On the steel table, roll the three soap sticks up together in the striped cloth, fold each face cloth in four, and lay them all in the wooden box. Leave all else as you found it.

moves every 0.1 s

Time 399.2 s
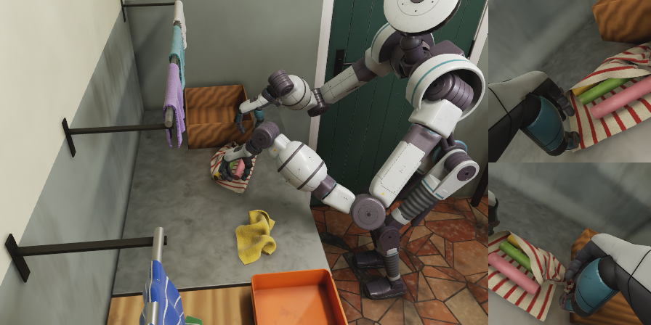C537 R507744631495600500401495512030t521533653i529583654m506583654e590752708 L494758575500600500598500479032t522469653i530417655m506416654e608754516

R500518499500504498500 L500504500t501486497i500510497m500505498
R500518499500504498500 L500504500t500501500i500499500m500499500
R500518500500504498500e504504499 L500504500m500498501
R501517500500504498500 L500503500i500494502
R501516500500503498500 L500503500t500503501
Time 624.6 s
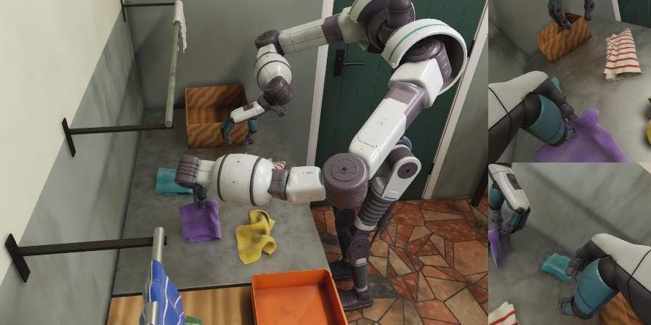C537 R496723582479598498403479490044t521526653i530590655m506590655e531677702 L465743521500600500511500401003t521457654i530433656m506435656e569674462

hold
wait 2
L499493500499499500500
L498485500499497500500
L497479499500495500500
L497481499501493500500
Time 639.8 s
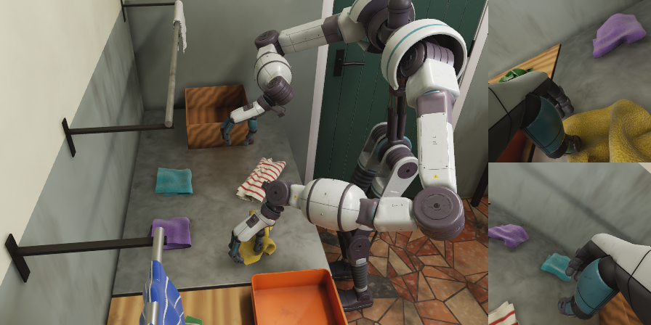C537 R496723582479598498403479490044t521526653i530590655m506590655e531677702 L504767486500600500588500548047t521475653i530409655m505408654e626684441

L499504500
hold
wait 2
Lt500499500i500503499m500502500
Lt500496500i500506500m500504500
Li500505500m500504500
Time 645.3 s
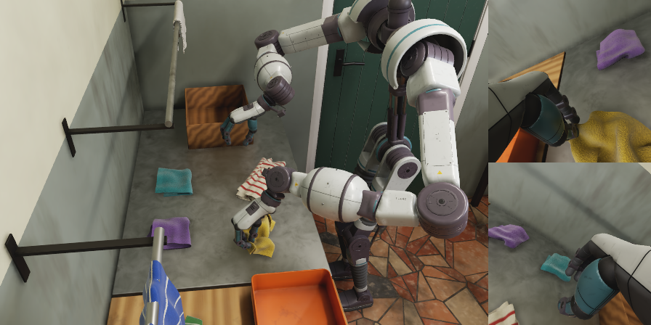C537 R496723582479598498403479490044t521526653i530590655m506590655e531677702 L504754487500600500588500548000t523457654i534437655m506437654e626680439

hold
L499500499
hold
L500500500
hold
L500499500
L499492501500501500500
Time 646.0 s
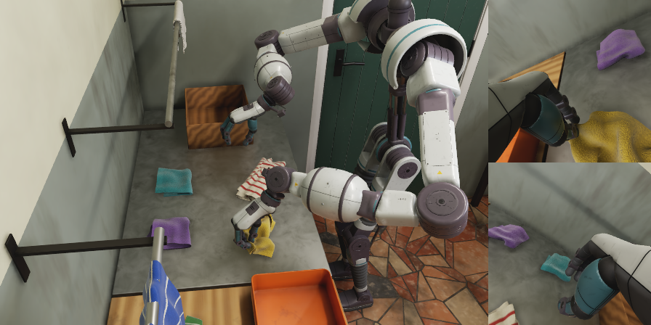C537 R496723582479598498403479490044t521526653i530590655m506590655e531677702 L504754486500600500588500548000t523457654i534437655m506437654e626679439

L498484503500503501500
L497476504499504501500
L497471505499505502500
L497467505499506502500e500482493
L497465505500507502500e500480492
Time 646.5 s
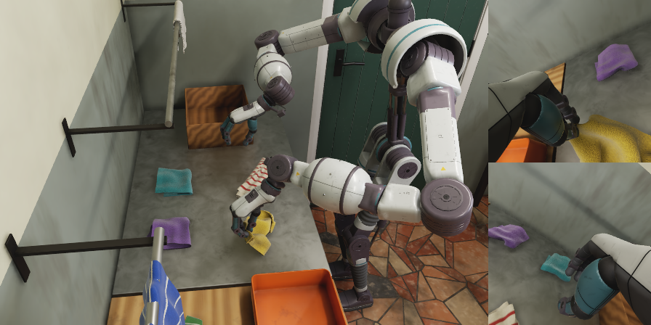C537 R496723582479598498403479490044t521526653i530590655m506590655e531677702 L503742488497600498591503541000t523457654i534437655m506437654e626674437

L497464505500506502500e500482493
L498467506500506502500
L496463504499506503500
L498463505499506503500
L498462505499506504500
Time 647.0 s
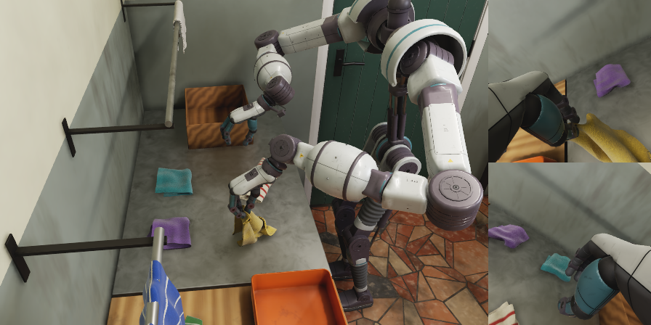C537 R496723582479598498403479490044t521526653i530590655m506590655e531677702 L501723491492600497595508531000t523457654i534437655m506437654e626665433

L498460505499506504500
L498459505499506504500
L498458505500506504500
L498459505500506505500
L498460504499505505500
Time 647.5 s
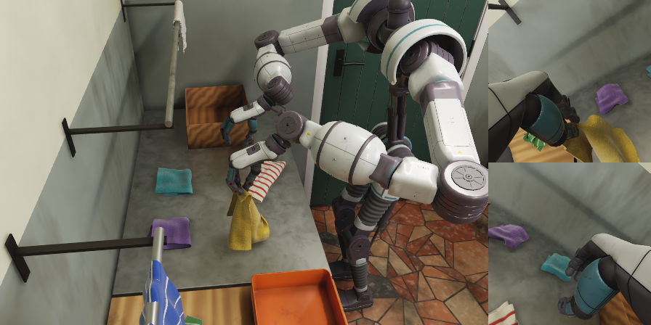C537 R496723582479598498403479490044t521526653i530590655m506590655e531677702 L500701493483599497597517520000t523457654i534437655m506437654e628656431

L499463504499505504500
L499466504500505504500
L499469503500504504500
L499474503500504503500
L499479502500503503500e503489498
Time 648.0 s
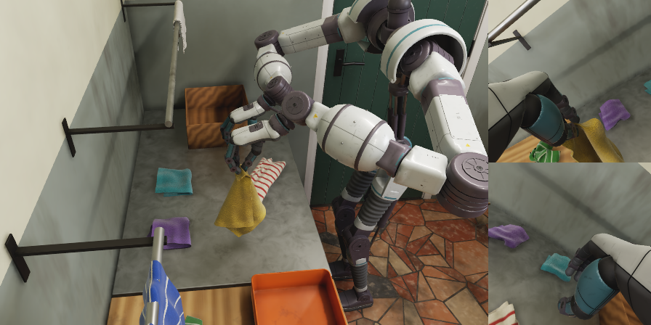C537 R496723582479598498403479490044t521526653i530590655m506590655e531677702 L499683495476597497596524512000t523456654i534437655m506437654e629650430

L499485501500502502500
L500492501500501501500
hold
L500500500
hold
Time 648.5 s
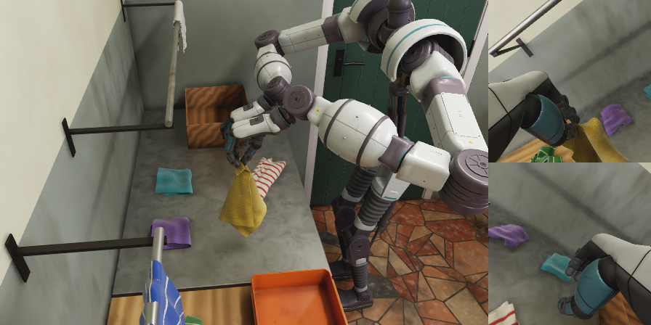C537 R496723582479598498403479490044t521526653i530590655m506590655e531677702 L499679496474597497596526510000t523456654i534437655m506437654e630648429

hold
hold
hold
hold
hold
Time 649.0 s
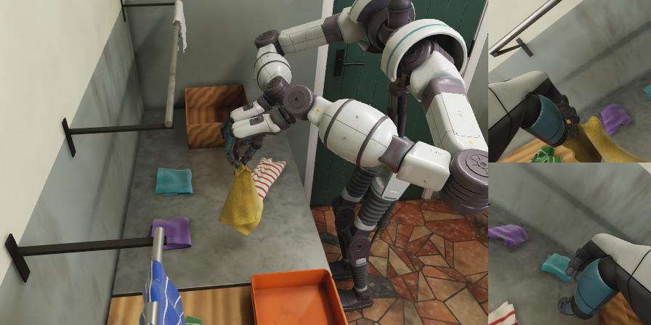C537 R496723582479598498403479490044t521526653i530590655m506590655e531677702 L499679496474597497596526510000t523456654i534437655m506437654e630648429

hold
hold
hold
hold
hold
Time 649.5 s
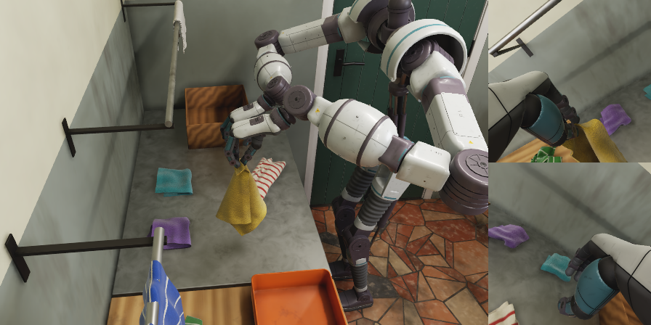C537 R496723582479598498403479490044t521526653i530590655m506590655e531677702 L499679496474597497596526510000t523456654i534437655m506437654e630648429

hold
hold
hold
hold
hold
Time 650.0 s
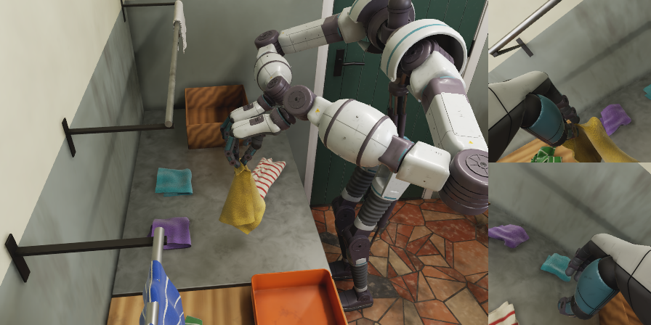C537 R496723582479598498403479490044t521526653i530590655m506590655e531677702 L499679496474597497596526510000t523456654i534437655m506437654e630648429

hold
hold
hold
hold
hold
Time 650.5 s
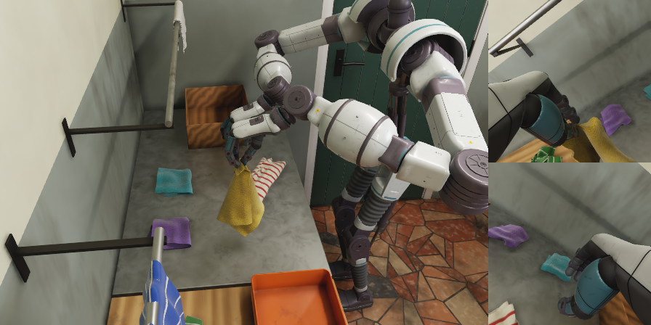C537 R496723582479598498403479490044t521526653i530590655m506590655e531677702 L499679496474597497596526510000t523456654i534437655m506437654e630648429

hold
hold
hold
hold
hold
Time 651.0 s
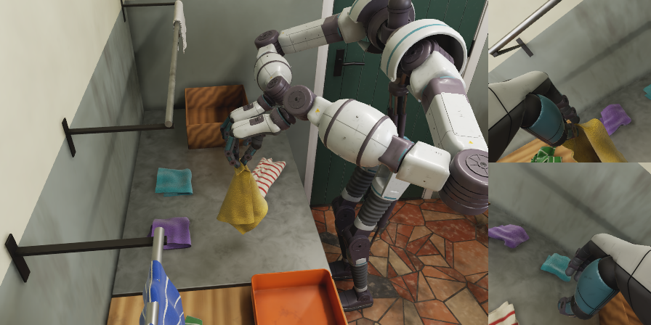C537 R496723582479598498403479490044t521526653i530590655m506590655e531677702 L499679496474597497596526510000t523456654i534437655m506437654e630648429

hold
hold
hold
hold
hold
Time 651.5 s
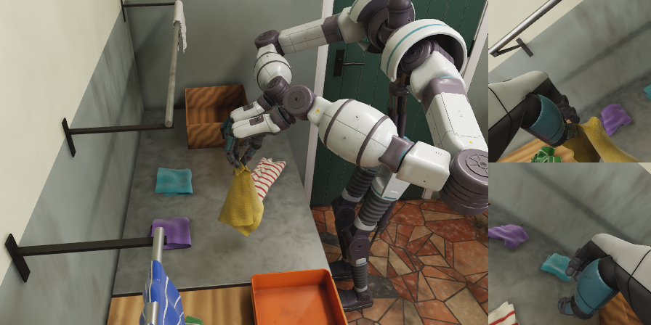C537 R496723582479598498403479490044t521526653i530590655m506590655e531677702 L499679496474597497596526510000t523456654i534437655m506437654e630648429

hold
hold
hold
hold
hold
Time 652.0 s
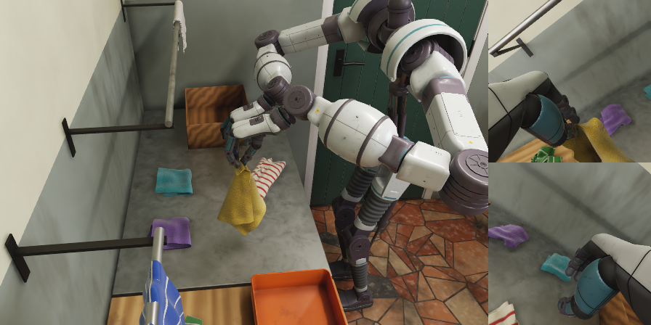C537 R496723582479598498403479490044t521526653i530590655m506590655e531677702 L499679496474597497596526510000t523456654i534437655m506437654e630648429

hold
hold
hold
hold
hold
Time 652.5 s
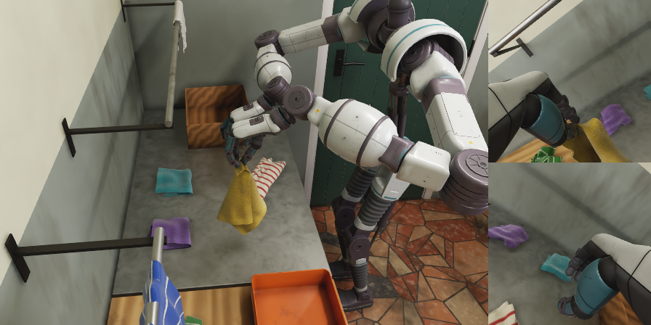C537 R496723582479598498403479490044t521526653i530590655m506590655e531677702 L499679496474597497596526510000t523456654i534437655m506437654e630648429

hold
hold
hold
hold
hold
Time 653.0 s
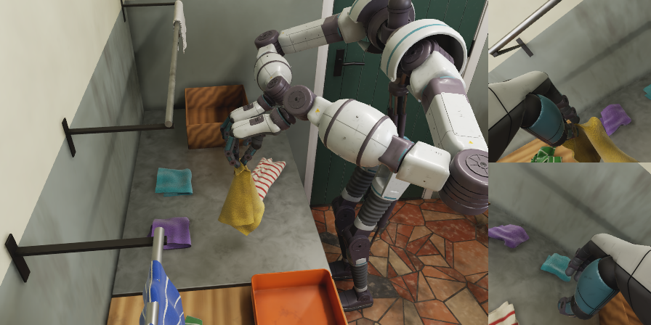C537 R496723582479598498403479490044t521526653i530590655m506590655e531677702 L499679496474597497596526510000t523456654i534437655m506437654e630648429

hold
hold
hold
hold
hold
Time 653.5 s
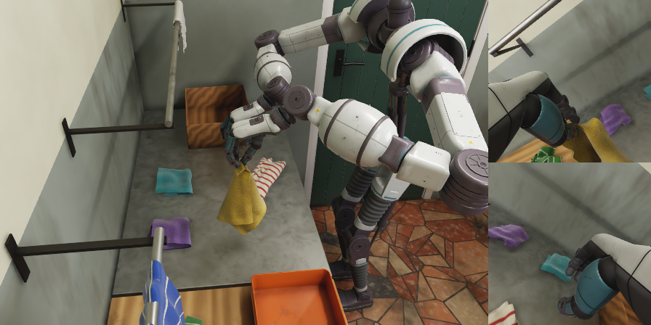C537 R496723582479598498403479490044t521526653i530590655m506590655e531677702 L499679496474597497596526510000t523456654i534437655m506437654e630648429

hold
hold
hold
hold
hold
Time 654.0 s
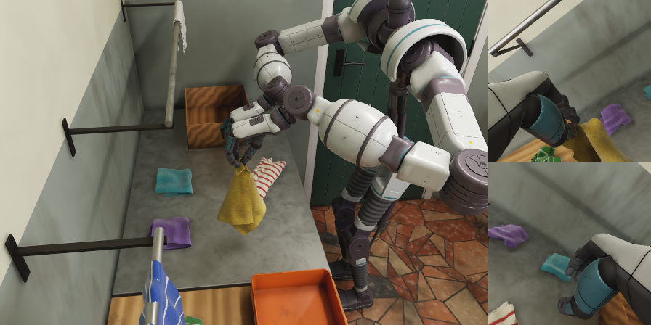C537 R496723582479598498403479490044t521526653i530590655m506590655e531677702 L499679496474597497596526510000t523456654i534437655m506437654e630648429

hold
hold
hold
hold
hold
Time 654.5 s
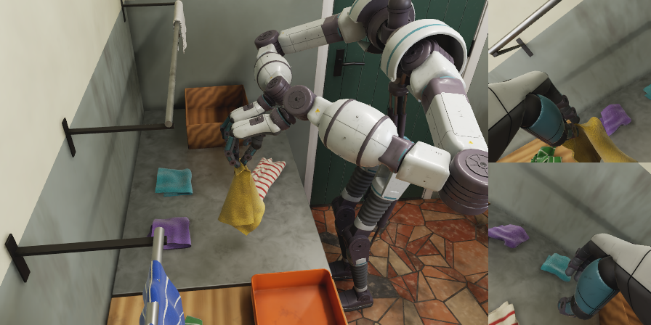C537 R496723582479598498403479490044t521526653i530590655m506590655e531677702 L499679496474597497596526510000t523456654i534437655m506437654e630648429

hold
hold
hold
hold
hold
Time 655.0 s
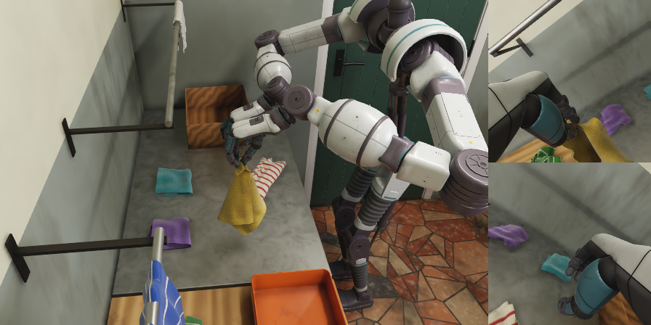C537 R496723582479598498403479490044t521526653i530590655m506590655e531677702 L499679496474597497596526510000t523456654i534437655m506437654e630648429

hold
hold
hold
R501499499498501499500t500503500i500498500m500497500 L499500501500498500500
R503498497496503499500t500502500i500499500m500499500 L499500501500496499500
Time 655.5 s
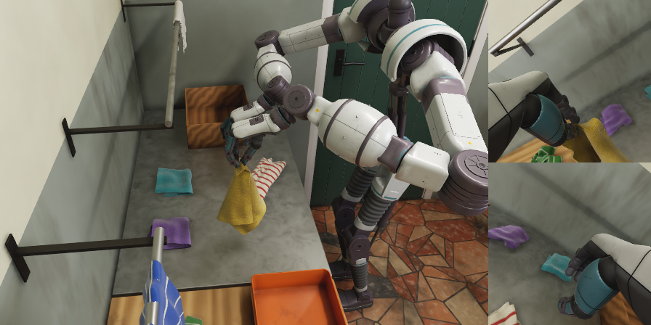C537 R496723581480598496402480492042t521527654i530589654m506589655e531677702 L499679496474597497596526512000t523456654i534437655m506437654e629649429

R504498495494505498500t501506499i500497500m500497499e501504497 L498500501500495498500
R505497493492505498500t500501500i500499500m500498500 L498499501500493498500
R505496491491506498500t500501500m500499500 L497499502500492498500
R507498489490507497500t500507499i500496499m500497499 L497500502500491497500
R507497487489508497500t500501500i500499500m500499500 L497500502501490497500
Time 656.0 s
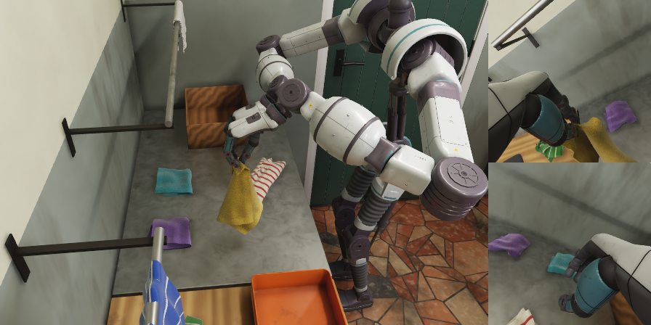C537 R499721576483597483401484506033t522533653i530586654m506586654e532682700 L497679496479598495594521525000t523456654i534437655m506437654e622655432

R507496486488508498500i500499500 L496500502501490497500
R508497485488508498500e504515491 L496500502500489497500
R508498485488508499500e504515490 L496500503500489497500
R508498483488508499500t500499500 L496500503500489498500
R508499482488508500500 L496500502500489498500
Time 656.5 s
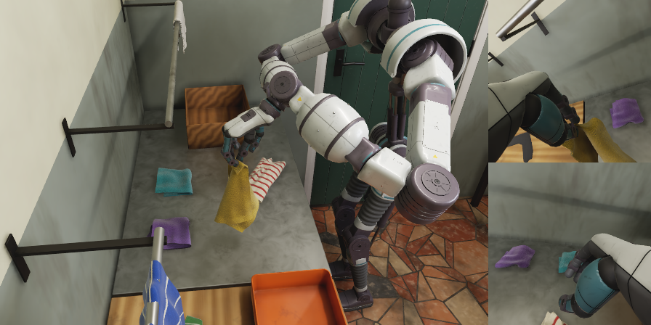C537 R503719567482592464403490524036t521530653i530586654m506586655e535691694 L496679498484599493588517544000t522456654i534437655m506437654e610663436

R507500482489508501500 L497500502501489497500
R507500481489507501500 L497500502501489497500
R506500480489507502500e505517483 L496499502500490498500
R507502478490507503500e505517480 L496500502500490498500
R507503474490507504500e506519475 L496500502501489498500
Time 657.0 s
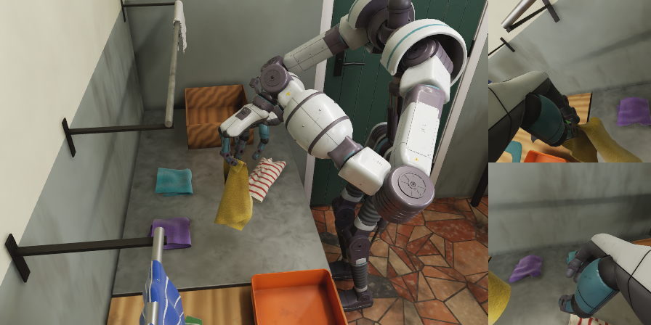C537 R506719556473583450408493538036t521530653i530586654m506586655e538701685 L494679498490599493579513560000t522456654i534437655m506437654e599668441

R507504469489507504500e508522470 L497500502501489498500
R507505466489508504500e509523466 L497500501501489498500e481504510
R508506464488508504500e510522463 L496499501501488499500e482496507
R508505463488508505500e511520462 L496499502501488499500e483489505
R508506463489508505500e513520461 L496500502501489498500e485483502
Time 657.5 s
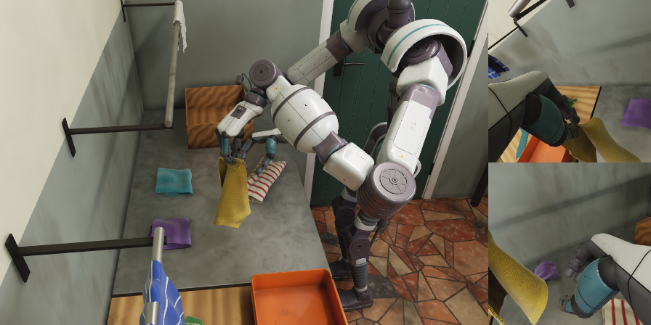C537 R510721537460569439415496552036t521530653i530586654m506586655e543712667 L492679499494600493565509576000t522456654i534438655m506437654e590668446

R507505464490507505500e513517462 L496499502501489498500e487473498
R507506465490507504500e513515464 L497499501501490499500e489465495
R506506469491506504500e512512467 L497499501502491499500e492466495
R506505473493505503500e511510471 L498500501502492499500e493471497
R504503478494504503500e508507477 L498499501501494499500e494478498
